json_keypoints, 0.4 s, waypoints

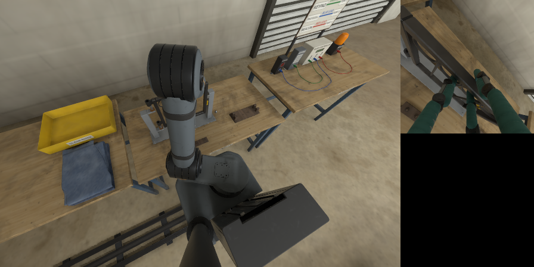R 564 6 386, 69 1 -73, 73 0 69, 41. Base. Camera 3 141 929, 45 -20 -87, -41 -91 0
{"arm": {"points": [481.8, 5.4, 472.7, 542.2, 6.3, 364.7, 586.3, 6.4, 406.5]}, "base": [0.0, 0.0, 0.000]}

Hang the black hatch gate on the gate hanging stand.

{"arm": {"points": [489.1, 4.7, 478.7, 548.8, 6.3, 370.7, 590.9, 6.2, 409.1]}, "base": [0.0, 0.2, 0.000]}
